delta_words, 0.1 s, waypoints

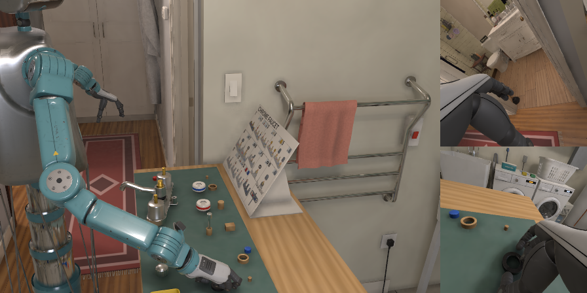R 11 769 879, 11 90 41, 96 0 -26, 29, tips 16 16 107, 16 78 108, 6 44 74. L -467 617 1753, 0 100 0, -71 0 -71, 96, tips 15 12 123, 21 -106 124, 4 -106 125. Base. Camera 780, 1 39 92, 100 -2 0

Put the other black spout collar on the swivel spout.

R down 8 away 1 tipaway 0 open 1t500500500i500499500m500500500 L right 0 B500500500
